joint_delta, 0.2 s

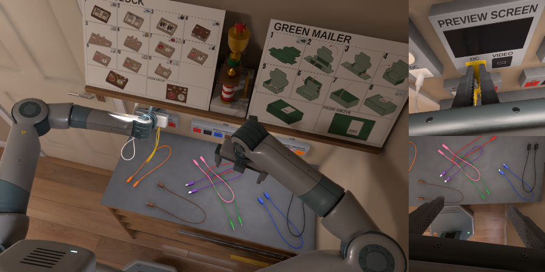R joints 142 55 -121 121 114 -86 69, 487 -312 451, 13 -2 -99, -19 -98 0, 128. L joints 95 20 -108 99 36 -70 96, 793 50 275, 81 -1 -59, -1 -100 -1, 11. Torso joints 762. Base. Camera 81 -250 1285, 52 8 -85, 21 -98 4

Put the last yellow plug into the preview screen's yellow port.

R497499499496499501497500 L495497499484485513499489 B500500500
